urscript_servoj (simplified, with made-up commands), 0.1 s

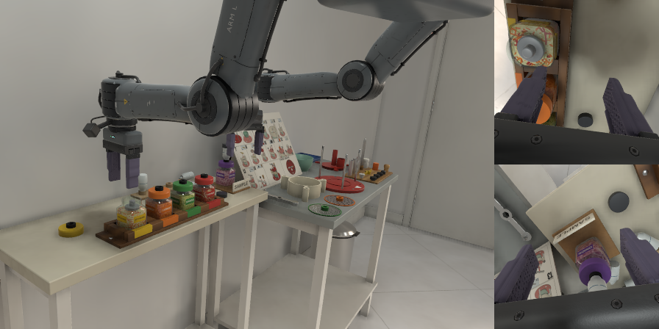R joints 30 -9 -15 57 0 -88 18, 574 -75 963, 0 0 -100, 0 100 0, 94. L joints 10 1 21 83 -38 -94 -55, 466 339 939, 0 -1 -100, 95 31 -1, 66. Torso joints 647. Base. Camera -434 572 1220, 81 -53 -24, -53 -84 7
right: servoj([0.5182, -0.1569, -0.2680, 0.9986, -0.0062, -1.5376, 0.3157])
right: rq_move(0)
left: servoj([0.1711, 0.0125, 0.3736, 1.4523, -0.6619, -1.6360, -0.9649])
left: rq_move(77)
set_torso([0.647])
set_base([0.000, 0.000, 0.0000])

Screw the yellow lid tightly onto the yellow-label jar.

right: servoj([0.5195, -0.1571, -0.2685, 0.9968, -0.0060, -1.5372, 0.3160])
left: servoj([0.1720, 0.0566, 0.4036, 1.4122, -0.4724, -1.5920, -0.7456])
set_base([0.000, 0.000, -0.0003])
